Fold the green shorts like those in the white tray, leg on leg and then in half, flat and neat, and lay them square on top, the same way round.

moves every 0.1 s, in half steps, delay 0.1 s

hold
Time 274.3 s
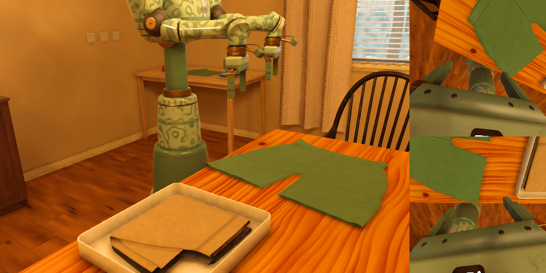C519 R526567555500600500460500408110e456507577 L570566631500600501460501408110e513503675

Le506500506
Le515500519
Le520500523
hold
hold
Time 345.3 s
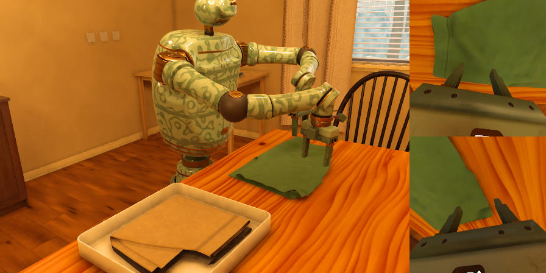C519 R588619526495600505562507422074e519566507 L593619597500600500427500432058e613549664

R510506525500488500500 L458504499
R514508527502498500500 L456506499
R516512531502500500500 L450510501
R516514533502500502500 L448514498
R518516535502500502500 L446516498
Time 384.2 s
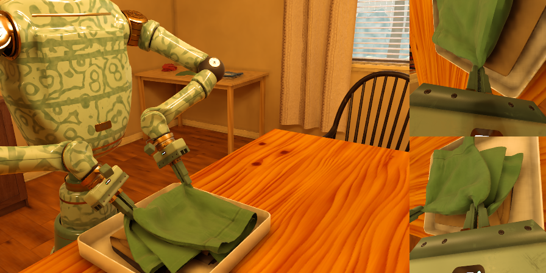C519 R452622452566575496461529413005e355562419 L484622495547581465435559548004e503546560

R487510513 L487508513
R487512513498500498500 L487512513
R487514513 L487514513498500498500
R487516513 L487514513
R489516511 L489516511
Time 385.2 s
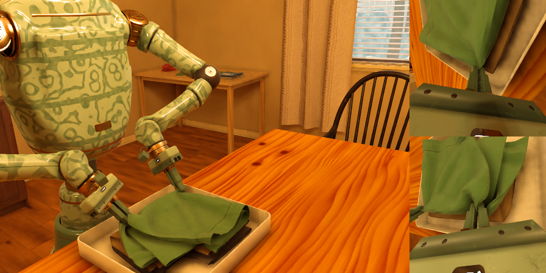C519 R446631458567575495461529412005e351567425 L479631500548580464436560548004e500553562

hold
hold
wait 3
R494500496498502502515 L500498500500500500511
R489502489494506504540 L502496500500500500525
R483502483489510507540 L504494498e507490492
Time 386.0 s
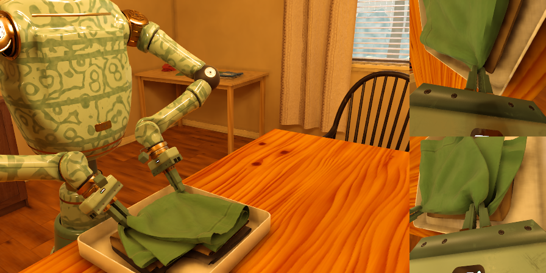C519 R445632457565575492459526413038e351567426 L479631501548580464436560548029e500553563

R481500481487512509534 L504490496e507488492
R479498481487514513500 L502492496502500502500e504492498
R479496483489512513500 L498496500
R489496489493508508500 L498498502502500502500
R494498498498504504500 L496498502502500502503
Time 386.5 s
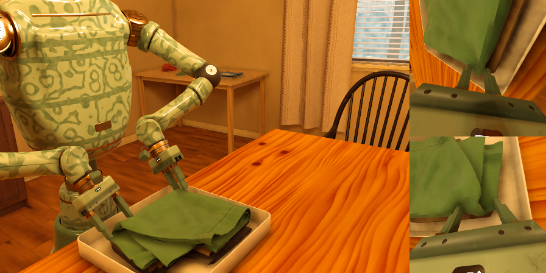C519 R440631452557580479449514415072e350569427 L479630500547581465435559548028e501552562

R489494507500502506500 L490494505504500504500
R483486513503502510503e504498494 L481488513505500508500
R479478517505502514500 L479484517509500511500
R477474516507502517500 L481482517511502513500
R479470511507504519500 L489476513511500515500
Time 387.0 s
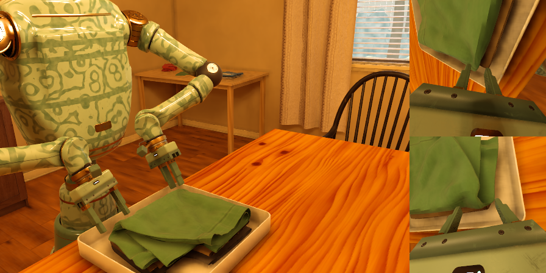C519 R436628455548585479446511417075e350569427 L475627503541586469432551552031e502550562

R484466505507504519500 L495468512511500515500
R486460503509502519500 L499460512513500515500e522456503
R486454497509502521500 L501456514513500517503e522452505
R486450493509502521500 L501452514513500517500e521452509
R488450495509502519500 L501450514513500517500e519452509
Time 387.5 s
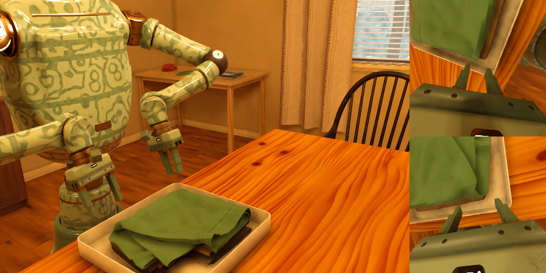C519 R432617456531594486442507419075e353567425 L474617507527594479425534557034e507540564

R492448493505502516500 L501448510509500513500
R497448492503502512500 L503450508507500509503
R497450490503500510500 L508452507507500509500
R497452490503500510500 L510452505507500509500
R501456490503502510500 L512454505507500509500
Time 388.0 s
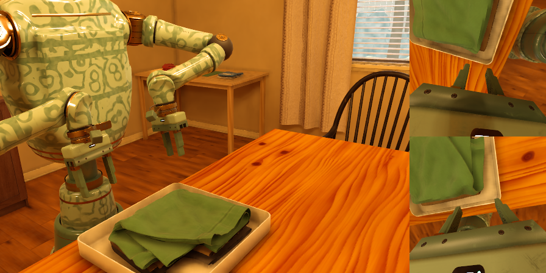C519 R430601453518598490441503419075e361561418 L475601509516598488422520559037e512526568

R501456490503502510500 L512456503507500509500
R501460490503500510500 L512460501506500506500
R503464488503500508500 L512464501504500506503
R503470490504500506500 L510470501504500504500
R502474494504500506500 L510474499504500504500
